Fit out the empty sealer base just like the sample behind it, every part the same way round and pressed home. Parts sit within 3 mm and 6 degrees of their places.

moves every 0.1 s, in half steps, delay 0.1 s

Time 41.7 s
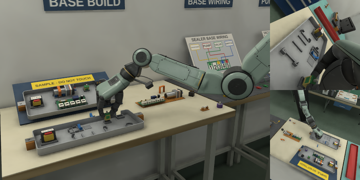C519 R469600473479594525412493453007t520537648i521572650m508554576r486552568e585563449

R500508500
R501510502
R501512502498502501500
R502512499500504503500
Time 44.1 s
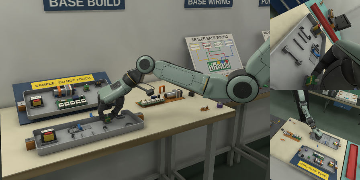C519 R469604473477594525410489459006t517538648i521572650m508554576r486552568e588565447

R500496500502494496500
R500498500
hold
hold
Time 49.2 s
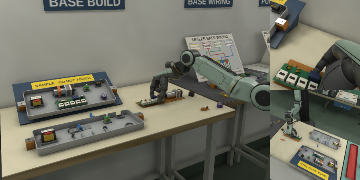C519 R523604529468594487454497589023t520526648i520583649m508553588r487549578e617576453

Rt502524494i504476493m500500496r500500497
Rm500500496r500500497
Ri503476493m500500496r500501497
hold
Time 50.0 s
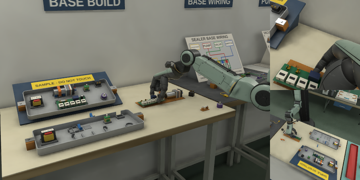C519 R523603529468594487454497589022t519527648i520582649m508553578r487550570e617576453

R473460465
R456464445m500500499r500501499
R443472430
R433480415
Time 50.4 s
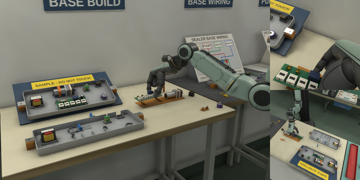C519 R516595519468594487455497589022t519527648i520582649m508554576r487551567e612576451

R426486405
R424492402498500501500
R424496402
R424498402
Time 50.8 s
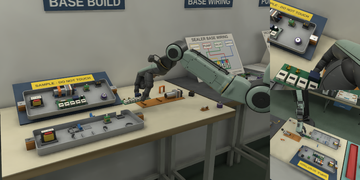C519 R499592498468594487455497589022t519527648i520582649m508554576r487551567e605574445

R423498405500500500500
R425502404
R425502404
R428504409498500501500
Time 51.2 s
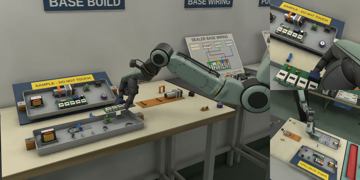C519 R482592477468594487455497589022t519527648i520582649m508554576r487551567e595571439

R433508415
R443512425
R452516436
R463522450
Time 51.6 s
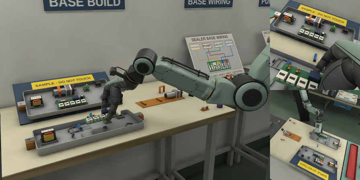C519 R468595458468594487455498589022t519527648i520582649m508554576r487551567e586566433

R472526464
R483526480
R493524490
R498514497
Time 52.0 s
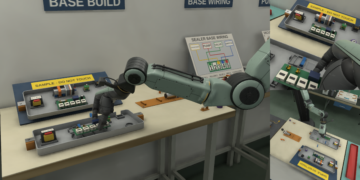C519 R463601451468594487455498589022t519527648i520582649m508554576r487551567e583564431

R500504500
R503500500500502500500
hold
hold
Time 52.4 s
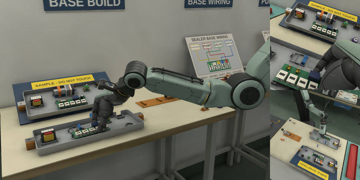C519 R463602451468594487456498590022t519527648i520582649m508554576r487551567e583564430

R500504503498500501500
R500506503
R498508501498500501500
R500508500
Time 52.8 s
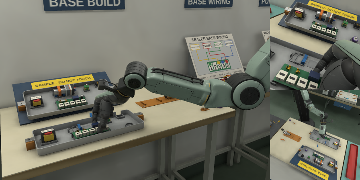C519 R463602451468594486456498590022t519527648i520582649m508554576r487551567e584564431

R500508500
R500508500
hold
hold
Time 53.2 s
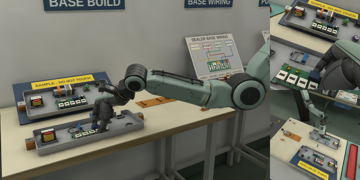C519 R463604451467593486456498590022t519527648i520582649m508554576r487551567e584565431

hold
R500502500500498500500t504533490i505469490
R500506500t504535489i506467489
R500512500501498502500t504537488i506466488
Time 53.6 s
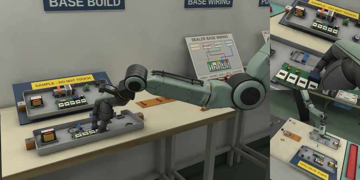C519 R463605451467593485455498589022t520527648i520582650m508554576r487551567e584565431

R500518500503498500500
R500524500502496499500
R500532500
R500536500502498499500
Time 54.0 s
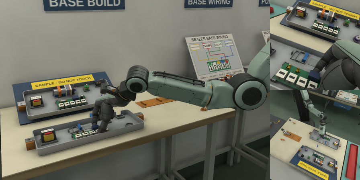C519 R463605451466593485454497589021t521527648i521582650m508554576r487551567e585565431

R500538500
R497538500
R497536500
R497526500502502496500
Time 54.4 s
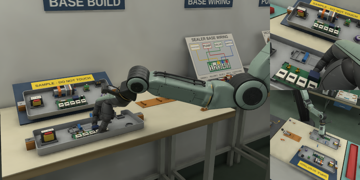C519 R463605451466593485453497588021t522527648i521582650m508554576r487551567e585565431

R497512500500504497500
R497504500500506497500
R497498500
R497498500500502500500t503536488i505465487
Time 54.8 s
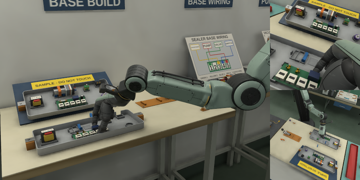C519 R463605451467593485456498590021t520527648i521582650m508554576r487551567e584565431

R497498500500502500500
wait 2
Rt502519496i503482495
R500496503t501500500i500499500
R500492503t500499500i500501500
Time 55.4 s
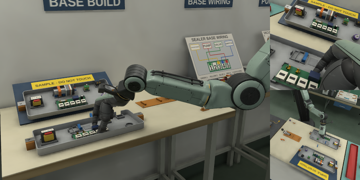C519 R463605451467593486456499590022t519527648i520582650m508554576r487551567e584565431

R500486503
R502474499t500500499i500501500
R505466497i500501500
R512466489t500496500i499505500m500500501r500500501
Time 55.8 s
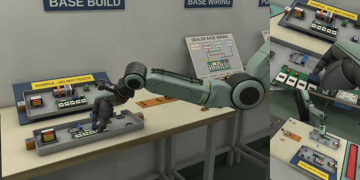C519 R463602452467593486456498590025t519525648i520583650m508554576r487551567e583564431

R517468483i499506500m500499506r500498506
R519478482i500505500m500498509r500497508
R515488487t500499500m500498509r500497508
R507494493m500500507r500499506
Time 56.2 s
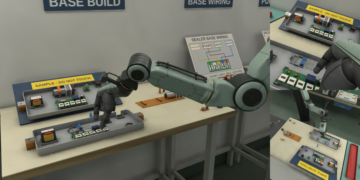C519 R466595448467593486456498590030t519521648i519589650m508552581r487549573e585566429

Rt501501500m500501505r500500504
hold
R500500500
R503498500t500498500i500502500r500500501
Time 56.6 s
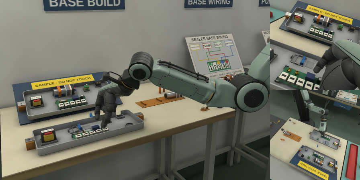C519 R467594448467593486456498590030t519522648i520590650m508553589r487548579e586566429

R512494504504496499500t500494500i500506500
R524490510509490499500t500492500i500508500
R543490519512484496500
R558490527517478496500
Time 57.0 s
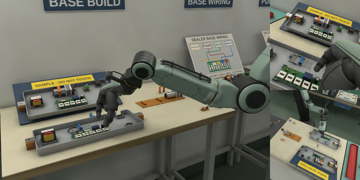C519 R471593449469594488452495587040t519516648i520597650m508553589r487548580e591569430

R577490534522470497500
R594492539525464494500
R607492547528462495500
R613494550528460495500
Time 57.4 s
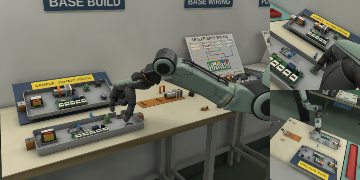C519 R489591458473596499432482571042t520514648i520598650m508553589r487548580e610577432

R616496550527460493500
R615498549525460494500
R609500548523462494500
R604500547521466492500
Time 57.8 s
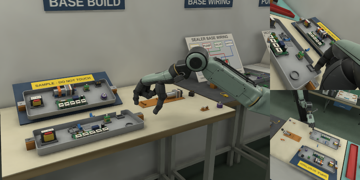C519 R512590468475596510415474546042t520514648i520598650m508553589r487548580e628581432

R600502545520466491500
R596506542518466490500
R595506541518468490500
R592508540518470490500
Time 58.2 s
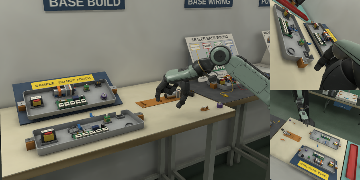C519 R534590478476595518405473518042t520514648i520598650m508553589r487548580e643582428

R589510540518470490500
R588510541519470489500
R589512540519470489500
R589514540519468489500
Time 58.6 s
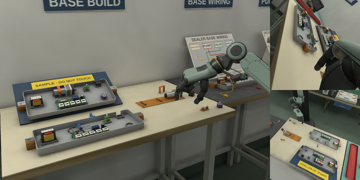C519 R554591487477593527403478491042t520514648i520598650m508553589r487548580e647582422

R585514538519470489500
R580514537519472489500
R571514531516474491500
R560514526514478492500
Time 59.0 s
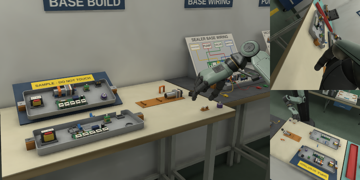C519 R573593496475590536407487466042t520514648i520598650m508553589r487548580e645582420

R545510522510484493500
R530508515507490495500
R516506508
R505502504500498497500
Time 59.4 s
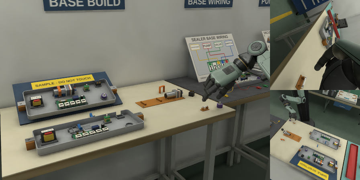C519 R583595501472587540412493453042t520514648i520598650m508553589r487548580e643582421

R500500500500500497500
R500500500
R497502500t500503500i500498500
R485506503t500506500i500495500
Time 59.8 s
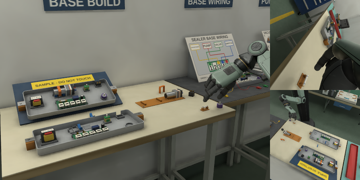C519 R584596501473587540412495452042t520514648i520598650m508553589r487548580e643582422

R471514508i500495500
R471524511t500505500i500495500
R474532508t500504500i500495500
R483532504i500495500
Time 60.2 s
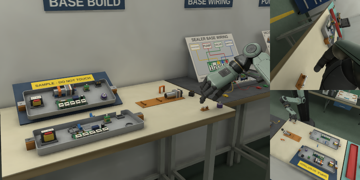C519 R578600503473588540412495452033t519520648i520592650m508553589r487548580e643582423

R494528502t500503500i500495500
R500522500t500503500i500495500
R502516499t500503500i500495500
Rt500503500i500495500
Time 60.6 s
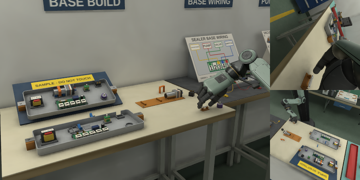C519 R577606503473587540412495452026t519524648i520586650m508553589r487548580e644582422

Rt500503500i500495500
Rt500504500i500495500
Rt500504500i501495500
Rt500504500i501495500
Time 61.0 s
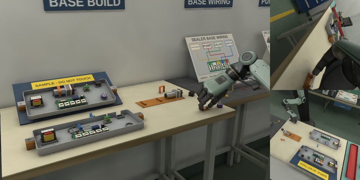C519 R577606503473587540412495452019t519528648i520580650m508553589r487548580e644582421

Rt500504500i501495500
Rt500504500i499500500
Ri500495499
Rt500507498i501490497m500500497r500500497
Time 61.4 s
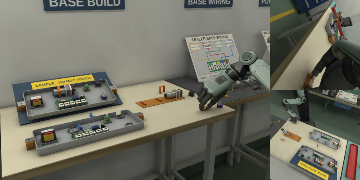C519 R577606503473587540412495452016t520531649i520579651m508553589r487548580e644582421

Rt501511497i502486496m500500496r500500496
hold
R500500500t501512497i502486496m500500496r500500496
R500498500m500500496
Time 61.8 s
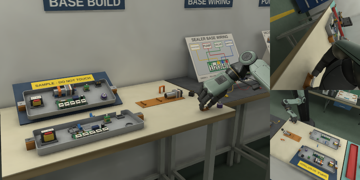C519 R577606503473587540412495452014t519531648i521577650m508553585r487548576e644582422

R496488498t501512498m500500496r500500497
R490476497m500500496r500501497
R476466490t501510498i502489497m500500496r500501497
R457462481t501507499i501493499r500501497
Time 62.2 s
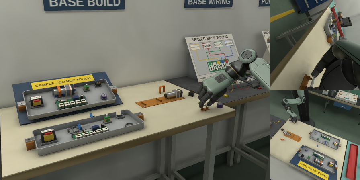C519 R575602503473587541412495453015t519531649i521576650m509553580r487549571e643582423

R436464472t501506499i501495499m500501498r500501498
R419470464i501493499r500502499
R406476461
R401482457t501509498i501491498
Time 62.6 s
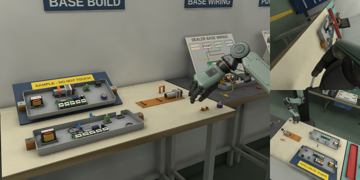C519 R563596497474587541412495453016t520530649i521577650m509554577r487550569e643582426

R397486455t501510498i501490497m500500499r500500499
R393490453t501512498i502489497
R389492451t501513497i502487496
R388492452
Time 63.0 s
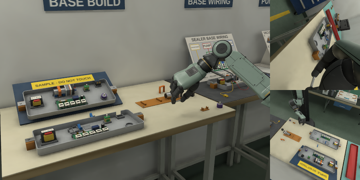C519 R540592487474588541412496453015t520530649i521576650m509554577r487551568e637582433

R385494451500500503500r500501499
R387496450
R387498450m500500499
R387500450
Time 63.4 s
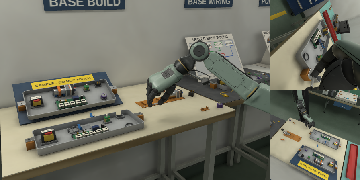C519 R512591474474588541412496453015t520530649i521576650m509554576r487552567e619579438

R387502450
R385504451
R385504451
R388506452
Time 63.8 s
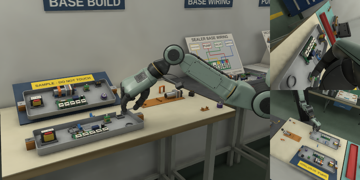C519 R489591464474588541412496453015t520530649i521576650m509554576r487552567e605575438

R392508454
R398510457500500503500
R410512463
R424516468
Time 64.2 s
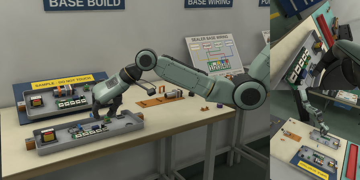C519 R463593453474588541411496454015t520530649i521576650m509554576r487552567e583564436

R437520473
R452524480
R469526487
R484528494
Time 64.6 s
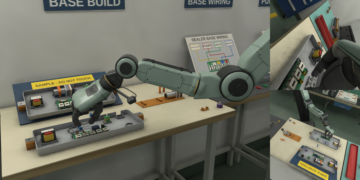C519 R451597447474588541411495454015t520530649i521576650m509554576r487552567e576558434

R493518500
Ri501489497
R501502502t501509498i501493498
Rt501506499i501495499m500500501r500499501
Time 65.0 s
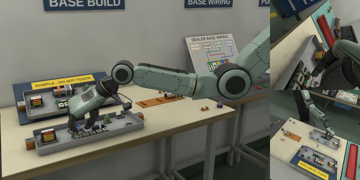C519 R449601446473587541412495454015t520531649i521576650m509554576r487552567e574557434

Rm499500502
Rr500499502
Rm500500502
R500500500502496499500
R497502500
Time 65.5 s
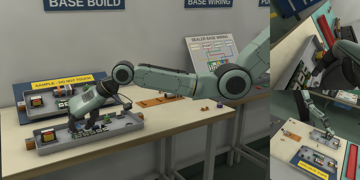C519 R449601446473587541412495453016t520530649i521577650m508554578r487551569e574557434

R497506500499498498500
R500510500
R500510500
R500508500
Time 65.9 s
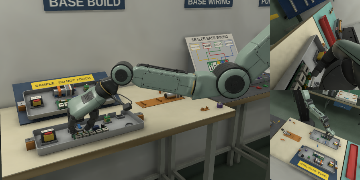C519 R448602446473588540413496452016t520530649i521577650m508554578r487551569e574556434

R500504500
hold
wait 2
R503502500
R503504500t500503499i500497499
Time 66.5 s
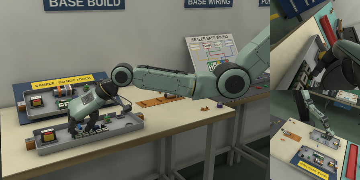C519 R448603446473588540413495452016t520530649i521577650m508554578r487551569e574557434

R501502502t500499500i500501500
R502500503
R501492502t500499500
R501484502t500499500i500501500
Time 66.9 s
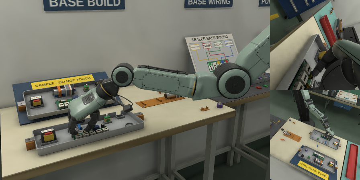C519 R449603446473588540413495452018t520529649i521579651m508554578r487551569e574557435

R500478500t500497500i500502500
R500476500t500495500i499506500m500499502r500499502
R500484500t500496500m500498504r500498506
Rt500499500m500500507r500499507
